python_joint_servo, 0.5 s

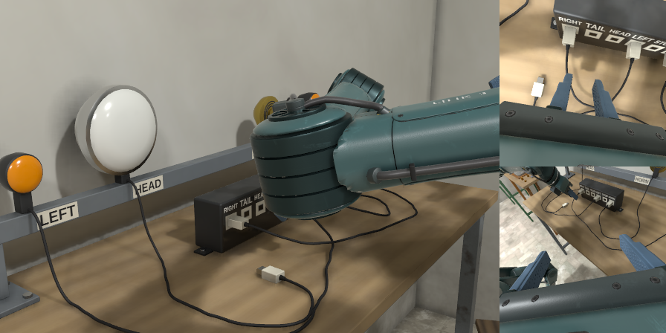R joints -24 49 60 140 -66 82 -25, 299 -287 244, 53 69 -50, 80 -60 2, 110. L joints 76 29 -82 104 -131 84 73, 530 74 81, 51 -2 -86, -3 -100 0, 33. Torso joints 388. Camera 85 744 361, 60 -76 -26, -79 -61 -1
right.servo_j([-0.423, 0.855, 1.054, 2.440, -1.158, 1.426, -0.444])
right.gripper.move(0.110)
left.servo_j([1.323, 0.499, -1.439, 1.812, -2.284, 1.470, 1.277])
left.gripper.move(0.033)
torso.move(0.388)

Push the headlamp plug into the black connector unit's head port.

right.servo_j([-0.423, 0.855, 1.053, 2.439, -1.159, 1.426, -0.444])
left.servo_j([1.285, 0.806, -1.457, 2.083, -2.268, 1.400, 1.238])
left.gripper.move(0.036)
